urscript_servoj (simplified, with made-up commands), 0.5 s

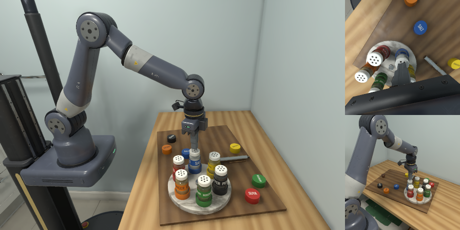R joints 3 39 79 0 62 20, 550 -24 145, 1 0 -100, 38 93 0, 0. Torso joints 571. Base. Camera 550 -625 556, -11 90 -43, 99 9 -6
servoj([0.0488, 0.6722, 1.3757, -0.0039, 1.0862, 0.3417])
rq_move(255)
set_torso([0.571])
set_base([0.000, 0.000, 0.0000])

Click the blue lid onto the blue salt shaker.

servoj([-0.0410, 0.6236, 1.4321, -0.0042, 1.0721, 0.4322])
rq_move(124)
